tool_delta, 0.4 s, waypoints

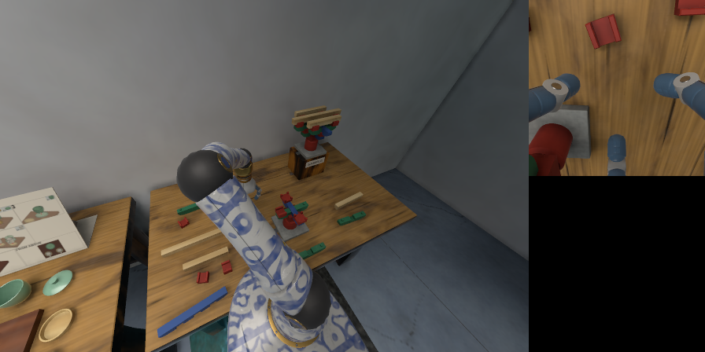R -78 655 498, 1 100 0, 6 0 100, 70, tips 0 -43 146, 37 22 147, -37 21 147. Base. Head -24 45. Camera 802, 0 70 71, 100 0 0

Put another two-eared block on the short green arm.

R624542589499500496501t500500500i500500500m500500500
